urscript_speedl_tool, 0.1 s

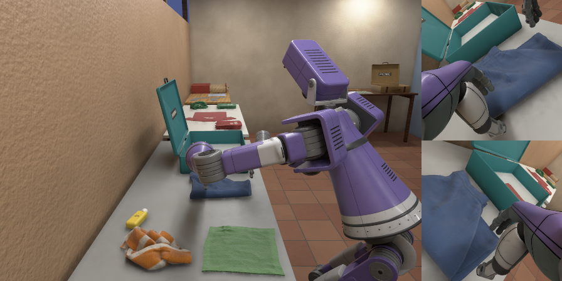R 165 572 1395, -1 100 5, -41 -5 91, 68, tips 15 5 124, 21 89 125, 4 89 125, -13 89 122. L -33 584 1303, 0 100 4, -2 4 -100, 62, tips 15 -9 124, 21 -85 125, 4 -85 125, -13 -86 122. Base. Camera 683, -1 28 96, 100 2 0

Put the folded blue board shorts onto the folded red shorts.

speedl(in_tool([0.073, -0.020, 0.047, -0.04, 0.02, 0.44]), a=5) # right
rq_move(56) # right
set_thumb([0.000, -0.010, 0.000]) # right
set_index([0.000, 0.020, 0.000]) # right
set_middle([0.000, 0.011, 0.000]) # right
set_ring([0.000, 0.015, 0.000]) # right
speedl(in_tool([-0.033, -0.077, 0.035, 0.02, 0.00, -0.01]), a=5) # left
rq_move(67) # left
set_thumb([0.000, 0.013, 0.000]) # left
set_index([0.000, -0.013, 0.000]) # left
set_middle([0.000, -0.013, 0.000]) # left
set_ring([0.000, -0.016, 0.000]) # left
set_base([0.000, 0.000, 0.00])
